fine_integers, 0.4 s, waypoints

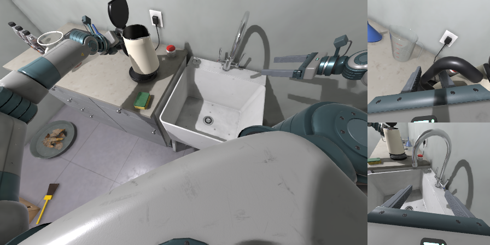R 393 -612 1077, 82 30 -50, 34 -94 0, 110. L 898 -33 1048, 63 -59 -51, -34 -79 51, 50. Camera 113 -29 1476, 40 -19 -90, -42 -91 0
39309,-61203,107666,-25383,-4442,-14692,11015,89763,-3252,104763,22831,-1443,10071,5037

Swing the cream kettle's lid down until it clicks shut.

39243,-61182,107723,-25381,-4442,-14703,11015,92408,-512,103510,22847,-1008,9723,4603
